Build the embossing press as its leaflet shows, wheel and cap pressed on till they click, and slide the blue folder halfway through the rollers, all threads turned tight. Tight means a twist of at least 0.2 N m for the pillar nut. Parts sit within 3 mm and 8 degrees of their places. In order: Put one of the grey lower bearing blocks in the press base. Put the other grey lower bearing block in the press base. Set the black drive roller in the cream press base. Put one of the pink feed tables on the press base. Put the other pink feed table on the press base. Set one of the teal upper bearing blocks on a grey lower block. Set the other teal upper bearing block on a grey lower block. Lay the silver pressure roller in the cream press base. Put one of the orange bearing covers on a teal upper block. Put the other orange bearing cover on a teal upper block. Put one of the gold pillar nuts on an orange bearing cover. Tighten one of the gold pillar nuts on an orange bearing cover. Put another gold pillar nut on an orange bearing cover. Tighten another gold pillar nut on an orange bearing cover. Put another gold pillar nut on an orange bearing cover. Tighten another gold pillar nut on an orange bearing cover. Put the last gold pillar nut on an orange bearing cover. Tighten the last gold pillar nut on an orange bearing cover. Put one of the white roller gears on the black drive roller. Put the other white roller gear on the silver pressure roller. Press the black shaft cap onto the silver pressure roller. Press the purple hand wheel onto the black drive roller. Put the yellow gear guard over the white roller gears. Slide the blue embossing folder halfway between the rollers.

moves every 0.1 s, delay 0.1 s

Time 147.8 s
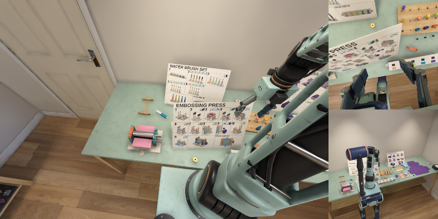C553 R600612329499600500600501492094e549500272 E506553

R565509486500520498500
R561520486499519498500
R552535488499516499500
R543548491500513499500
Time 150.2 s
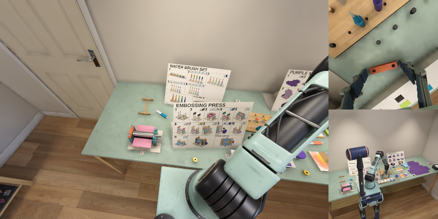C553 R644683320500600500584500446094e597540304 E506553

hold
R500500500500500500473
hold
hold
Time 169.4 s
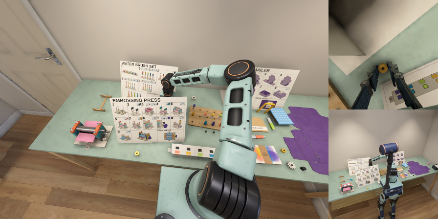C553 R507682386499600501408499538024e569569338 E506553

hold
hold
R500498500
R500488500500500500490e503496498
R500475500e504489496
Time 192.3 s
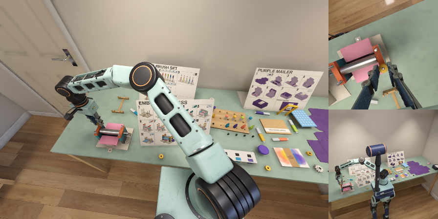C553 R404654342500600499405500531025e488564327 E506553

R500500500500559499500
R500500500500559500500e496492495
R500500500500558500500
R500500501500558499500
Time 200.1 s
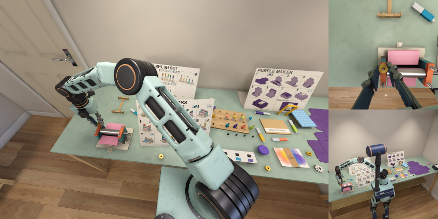C553 R404655342500600499600501505024e482553318 E506553

R500499500500558500500
R500499500500558500500
R500499500500558499500
R500499501500559499500
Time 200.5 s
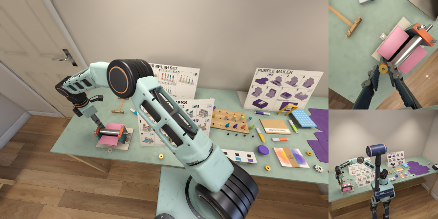C553 R404655342500600499568500426024e480550314 E506553

R500499501500559500500e494495490
R500499501501554500500
R499498501500533500500
R499498501500512500500
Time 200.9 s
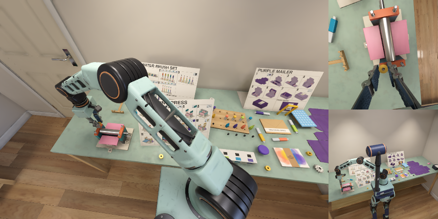C553 R404655342500600499488499401024e476548309 E506553

hold
hold
R500499501501475500510
R500499501501450500507
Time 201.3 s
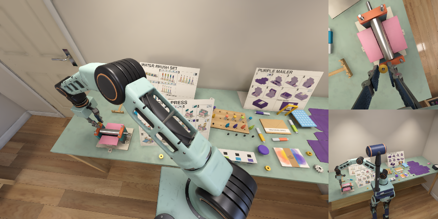C553 R404655342500600499477499403024e476548308 E506553

R500499501500441500500
R500500500500441500500
R500501499500441500500
R500501499500442500500
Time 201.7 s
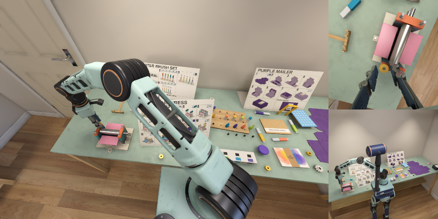C553 R404655342500600500555500416033e478549312 E506553

R500501500500442500500
R500500500500442500500e508508513
R500500500500442500500
R500501500499441500500
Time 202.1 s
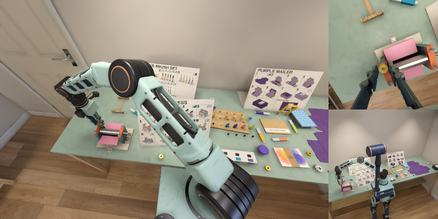C553 R404655342500600500600500500032e482553318 E506553

R500501499499441500500
R500500500500442500500
R500500499500442500500
R500500499500442500500e506509509
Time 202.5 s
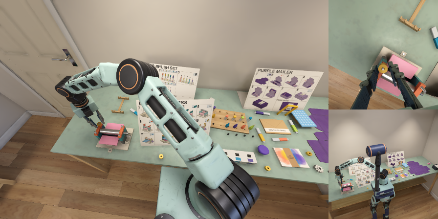C553 R404655342500600499571501570032e484555320 E506553

R500500500500441500500
R500501500500442500500
R500501500500443500500
R500500500500442501500e505511509
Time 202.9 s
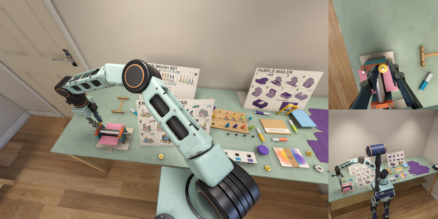C553 R404655342500600499480501598032e486560324 E506553

R500499500500441501500
R501501500500442500500
R500500499500443500500
R500500500500442500500
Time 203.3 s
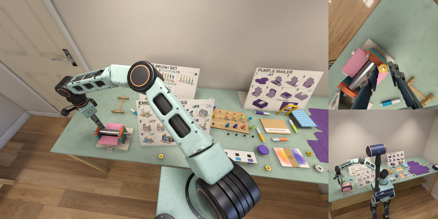C553 R404655342500600499411500546032e488563327 E506553

R500500500500441500500e503510505
R499500500500441501500
R499501500500441501500
R500500500500446500500
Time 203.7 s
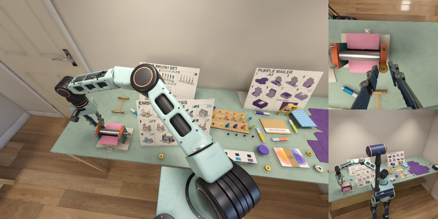C553 R404655342500600499404500471032e489567328 E506553

R501500500500467500500
hold
R500500500
R499500499500500500500
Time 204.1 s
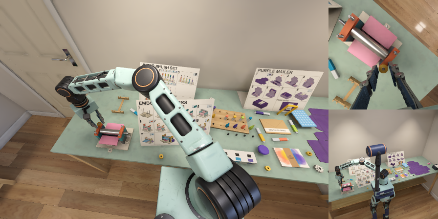C553 R404655342500600499432499427032e489568329 E506553

hold
R500500500500504500481
R501500501500521500500e501500501
R500500500500539500500
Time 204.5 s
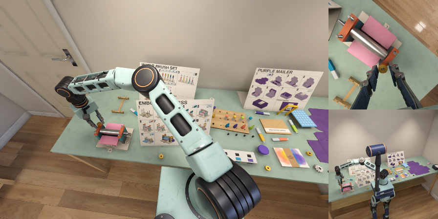C553 R404655342500600499427499432026e489568329 E506553

R500500500500547500500
R500500500500549500500e497494497
R500500500500549499500
R500500500500549499500
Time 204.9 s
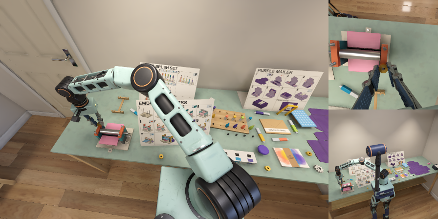C553 R404655342500600499401499486023e489566328 E506553

R500500500500549499500e497495496
R500500500500550499500
R500500500500549499500
R500500500500549499500
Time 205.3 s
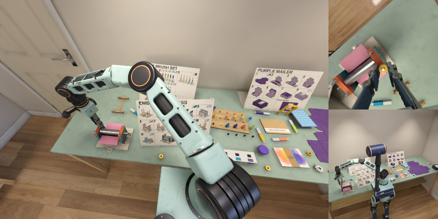C553 R404655342499600499418500557023e488563326 E506553

R500500500499549499500e497495495
R500500500499548499500
R501500500500539500500
R501499500500532500500
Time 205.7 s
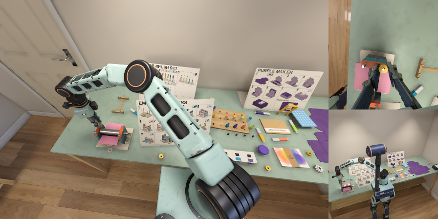C553 R404655342500600499478500598023e486560324 E506553

R501499500500528500500e497499499
R500499500500527499500
R501499500499527499500
R501499500500526500500
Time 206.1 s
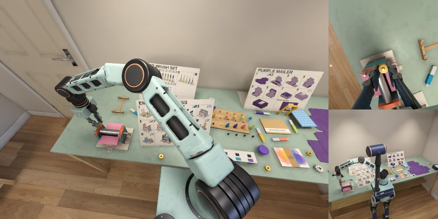C553 R404655342500600500523500597023e485558323 E506553

R501499500500527500500
R501499500500527500500
R501499500500527500500
R501499500500527500500
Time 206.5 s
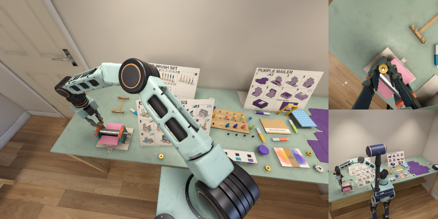C553 R404655342500600500560500580023e484556321 E506553

R500499500500527500500
R500499500500527500500e499498498
R500499500500528500500
R500499500499527500500
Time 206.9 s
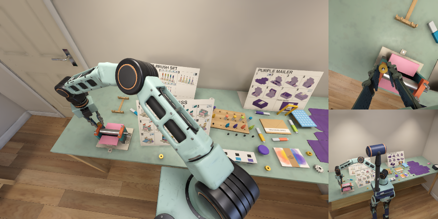C553 R404655342500600500590500544023e483554319 E506553

R500499500499527500500
R500499500500526500500
R500499500500520500500
R500500500500499500500
